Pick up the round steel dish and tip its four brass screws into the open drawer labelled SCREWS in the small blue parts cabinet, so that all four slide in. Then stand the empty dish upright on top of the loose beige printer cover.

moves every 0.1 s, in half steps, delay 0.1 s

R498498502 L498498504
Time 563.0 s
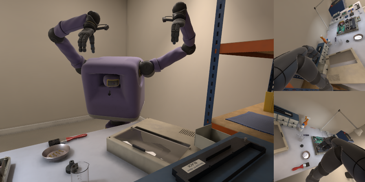C510 R438486446500600500477500403082t517489604i526592607m507592607e374460499 L546472445500600499523501597083t517511604i526408607m507408607e587473516

R498504502e499512492 L498502502
R498518500e499532482 L498516498e498516494
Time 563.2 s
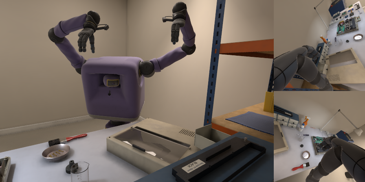C510 R438486446500600500477500403082t517489604i526592607m507592607e374461499 L546472445500600499523501597083t517511604i526408607m507408607e587473515

R498536498e496552472 L496534496e497536490
R498550498502500500500e494562470 L496548498e501550486
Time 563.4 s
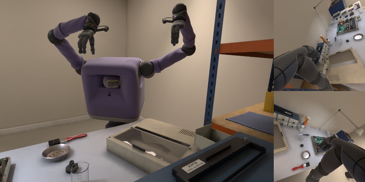C510 R437490446500600501477501403082t517489604i526592607m507592607e373466496 L546476445500600499523501597083t517511604i526408607m507408607e587477515

R496550500e494558472 L498550502502500500500e503556486
R498544504e494554474 L500544506e503554486
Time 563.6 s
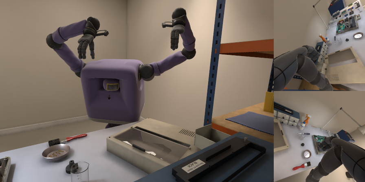C510 R437496445500600501477501403082t517489604i526592607m507592607e373472493 L546482444500600500523500597083t517511604i526408607m507408607e587484513

R498538506e494550476 L500538506e501550488
R500534504e496548478 L498534504e499546488
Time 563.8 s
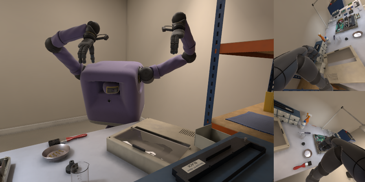C510 R437501446500600501477501403082t517489604i526592607m507592607e372478490 L546487444500600500523500597083t517511604i526408607m507408607e588489512

R498532506e498546480 L498532506e497544490
R499520508498500500500e501540482 L501520508498500500500e495538492
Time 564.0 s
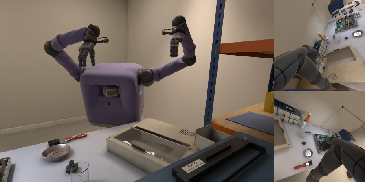C510 R437505446500600501477501403082t517489604i526592607m507592607e372482488 L546491444499600500523500597083t517511604i526408607m507408607e588494511

R499504508e501522490 L501504510
Re502506496
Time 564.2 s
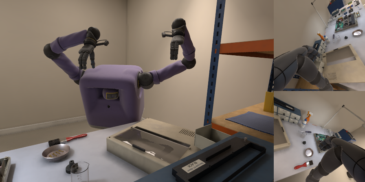C510 R437506446500600501477501403082t517489604i526592607m507592607e372485487 L546492445499600500523501597083t517511604i526408607m507408607e587497511

hold
hold
